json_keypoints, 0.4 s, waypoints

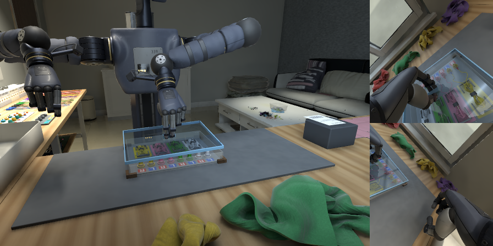R 464 -303 164, 0 0 -100, 97 26 0, 11, tips 18 28 107, 17 66 108, 6 43 74, -10 40 66, -21 39 60. L 470 -7 83, -5 4 -100, -100 1 5, 7, tips 15 -33 124, 23 -55 125, 7 -55 125, -10 -43 56, -22 -42 51. Base. Camera 1110 -147 324, -91 28 -30, 29 96 -2
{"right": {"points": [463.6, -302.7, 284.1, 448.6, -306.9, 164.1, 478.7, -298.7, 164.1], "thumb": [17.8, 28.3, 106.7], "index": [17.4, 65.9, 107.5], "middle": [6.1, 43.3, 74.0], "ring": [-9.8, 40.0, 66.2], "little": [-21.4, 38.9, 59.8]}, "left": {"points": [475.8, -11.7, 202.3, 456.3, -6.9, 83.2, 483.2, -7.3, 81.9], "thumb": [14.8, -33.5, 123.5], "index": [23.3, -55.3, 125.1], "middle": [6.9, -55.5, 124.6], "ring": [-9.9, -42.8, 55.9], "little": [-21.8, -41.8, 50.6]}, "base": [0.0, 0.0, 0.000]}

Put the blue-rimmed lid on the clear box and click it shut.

{"right": {"points": [463.5, -301.9, 284.5, 448.5, -306.0, 164.5, 478.6, -297.9, 164.5], "index": [16.6, 66.1, 107.5], "middle": [5.8, 43.7, 73.4], "ring": [-9.9, 40.0, 65.8], "little": [-21.6, 38.8, 59.5]}, "left": {"points": [476.2, -12.4, 198.2, 460.3, -8.0, 78.9, 480.3, -8.3, 77.9], "thumb": [16.0, -50.5, 117.5], "index": [21.6, -46.6, 121.8], "middle": [6.0, -47.4, 120.7], "ring": [-10.0, -43.1, 55.8], "little": [-21.5, -41.8, 50.5]}}
